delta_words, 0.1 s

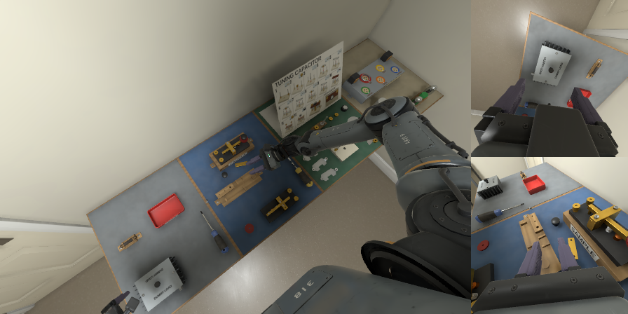R 69 876 291, -78 57 -26, -31 1 95, 34. L -298 737 -200, 0 99 14, -69 -10 71, 94. Base. Head -36 69. Camera 956, 0 93 36, 100 0 0

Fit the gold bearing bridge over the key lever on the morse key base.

R left 22 down 11 away 33 cw 4 tipleft 1 L right 0 B500500500 E501500
